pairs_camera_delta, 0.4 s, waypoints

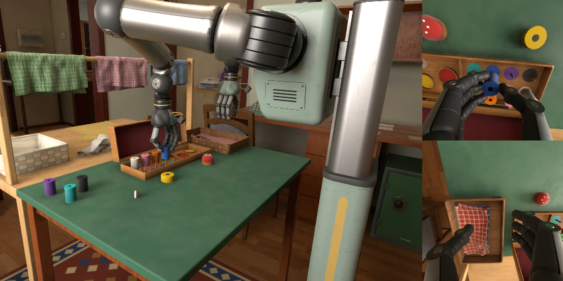R 79 -113 1221, -4 96 26, -52 20 -83, 69, tips 0 -44 145, 23 43 146, 0 43 147, -23 43 146. L -171 25 1029, -1 95 31, -59 25 -77, 23, tips 0 18 144, 23 -14 145, 0 -23 147, -23 -15 145. Base. Camera 389, 4 -96 -27

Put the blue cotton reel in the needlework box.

R: position x=+0 y=+0 z=+0 grip=+1 thumb thumb_x=+0 thumb_y=+0 thumb_z=+0 index index_x=+0 index_y=+0 index_z=+0 middle middle_x=+0 middle_y=+0 middle_z=+0 ring ring_x=+0 ring_y=+0 ring_z=+0 | L: position x=+0 y=+11 z=+2 rotation rx=+0.3 ry=+0.0 rz=+0.1 grip=-15 thumb thumb_x=+0 thumb_y=-6 thumb_z=-2 index index_x=+0 index_y=+0 index_z=+0 middle middle_x=+0 middle_y=+12 middle_z=-4 ring ring_x=+0 ring_y=-1 ring_z=+0 | base forward=+0 left=+0 turn_left=+0.0
